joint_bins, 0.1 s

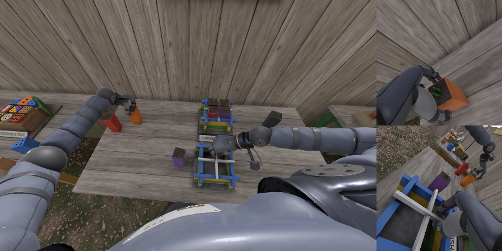R joints 22 82 -63 133 67 -26 -20, 312 -208 132, 6 7 -100, 40 91 9, 3, tips 16 37 124, 24 54 126, 7 55 125, -10 43 56, -22 42 51. L joints 59 24 -61 57 50 -52 14, 720 181 128, -1 1 -100, -96 27 1, 70, tips 15 -4 124, 24 -89 125, 6 -89 126, -10 -40 66, -22 -39 60. Torso joints 801. Base. Camera 120 -19 702, 56 -15 -82, -26 -97 0

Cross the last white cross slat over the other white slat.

129 128 128 127 134 128 121 2 128 128 128 128 128 128 128 128 128 128 128 128 128 128 128 128 128 128 128 128 128 128 185 128 128 128 128 128 128 128 128 128 128 128 128 128 128 128 128 128 128 128
